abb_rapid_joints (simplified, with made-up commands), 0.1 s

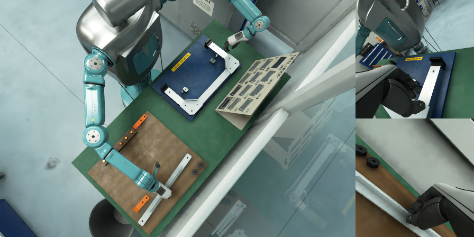R joints 76 59 -76 57 78 -42 9, 616 -528 46, 0 0 -100, 99 -15 0, 0, tips 15 40 124, 22 53 126, 5 55 125. L joints 93 48 -94 62 124 -99 -118, 488 338 105, 0 -1 -100, 67 74 -1, 17, tips 15 -31 125, 22 -63 126, 4 -62 125. Torso joints 284. Base. Camera 606 -402 1201, -12 19 -97, 83 55 0
T_ROB_R: MoveAbsJ [75.6,59.2,-76.4,57.3,77.8,-42.1,9.2], v10, fine, tool0;
T_ROB_R: g_MoveTo 0.0;
T_ROB_R: Set_thumb [14.8,40.4,124.5];
T_ROB_R: Set_index [21.8,52.9,126.0];
T_ROB_R: Set_middle [4.7,55.4,125.4];
T_ROB_L: MoveAbsJ [93.2,47.9,-94.1,61.7,123.6,-99.4,-118.0], v10, fine, tool0;
T_ROB_L: g_MoveTo 16.6;
T_ROB_L: Set_thumb [15.0,-30.8,124.6];
T_ROB_L: Set_index [21.6,-62.8,125.6];
T_ROB_L: Set_middle [3.9,-62.1,124.8];
Set_torso [283.7];
Set_base [0.0,0.0,0.0];

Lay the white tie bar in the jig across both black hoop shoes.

T_ROB_R: MoveAbsJ [78.9,64.1,-76.4,70.6,71.4,-48.0,19.9], v600, fine, tool0;
T_ROB_R: Set_thumb [16.7,55.4,119.0];
T_ROB_R: Set_index [19.7,40.6,121.0];
T_ROB_R: Set_middle [4.5,49.2,122.4];
T_ROB_L: g_MoveTo 17.0;
T_ROB_L: Set_thumb [15.0,-30.4,124.7];
T_ROB_L: Set_index [21.6,-62.9,125.6];
T_ROB_L: Set_middle [3.9,-62.2,124.7];
Set_base [0.1,-0.1,0.0];
